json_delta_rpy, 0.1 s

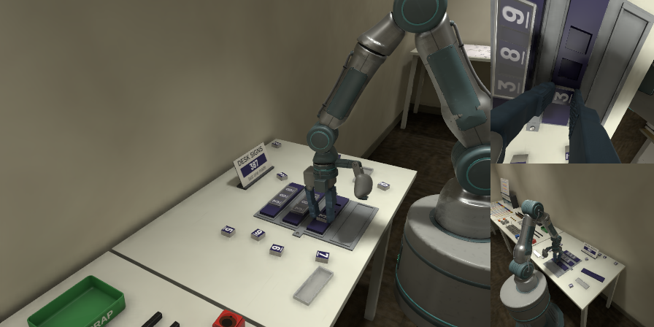R 361 119 30, -15 -1 -99, -99 -6 15, 30. Base. Camera -32 1035 678, 54 -72 -44, -80 -60 -1

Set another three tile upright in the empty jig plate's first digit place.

{"arm": {"rotation": {"roll": -0.1, "pitch": 0.2, "yaw": 0.0}, "grip": 0.23}}
